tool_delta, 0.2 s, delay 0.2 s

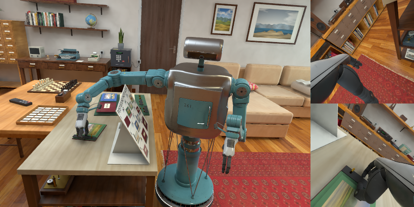R -354 582 934, 10 100 0, -8 0 -100, 10, tips 17 29 107, 18 63 108, 6 45 65. L 398 629 841, 4 99 16, 26 -17 95, 96, tips 15 12 123, 21 -106 124, 4 -106 125. Base. Camera 1388, 2 36 93, 100 -6 0

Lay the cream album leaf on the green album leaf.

R500500500500500500514t499490499i499511499m500500506 B500500500
